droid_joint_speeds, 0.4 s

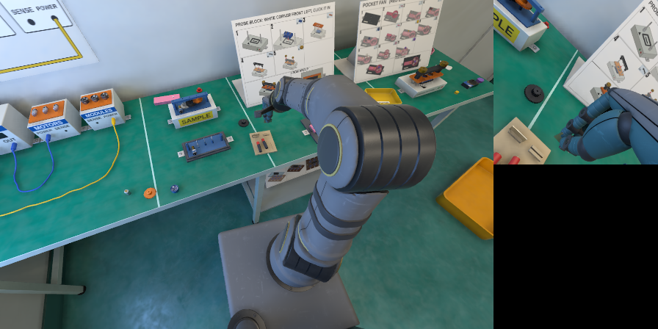R joints 34 4 25 121 11 19 -18, 487 -45 90, 0 0 -100, 100 -2 0, 0, tips 13 33 104, 18 42 105, 3 42 106. Torso joints 444. Base. Camera 7 142 602, 52 -13 -84, -23 -97 0

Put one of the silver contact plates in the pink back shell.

[-0.37, 0.00, -0.36, 0.03, -1.88, 0.09, 2.43, 1.00, 0.000, 0.000, 0.000, 0.000, 0.000, 0.000, 0.000, 0.000, 0.000, 0.000, 0.000, 0.000, 0.000]
